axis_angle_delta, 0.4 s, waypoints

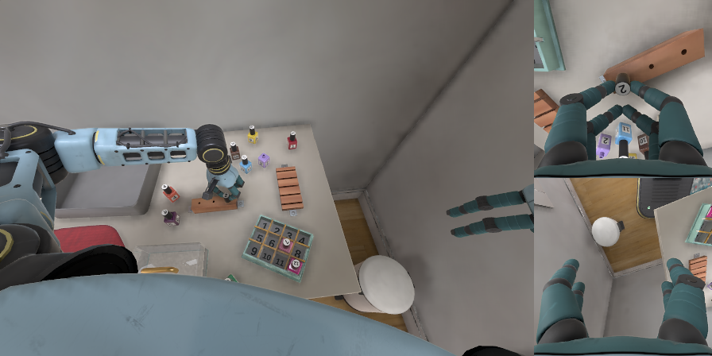R 317 -366 293, 0 0 -100, 0 100 0, 112, tips 19 -66 131, 19 66 131, -19 66 131, -19 -66 131. L 391 189 71, 0 0 -100, 11 99 0, 15, tips 19 15 131, 19 -16 130, -19 -7 127, -19 6 128. Base. Camera 119 -12 645, 51 14 -85, 23 -97 -2

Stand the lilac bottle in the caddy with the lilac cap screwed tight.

right position: 0.0 0.0 0.0; thumb: 0.0 0.0 0.0; index: 0.0 0.0 0.0; middle: 0.0 0.0 0.0; ring: 0.0 0.0 0.0
left position: 0.1 -0.1 5.1; rotation: 0.02 -0.01 1.00 7.6; gripper: 0.1; thumb: 0.0 -0.6 -0.2; index: 0.0 1.1 -0.3; middle: 0.0 0.1 0.0; ring: 0.0 -0.1 0.0
base: 0.0 0.0 0.0
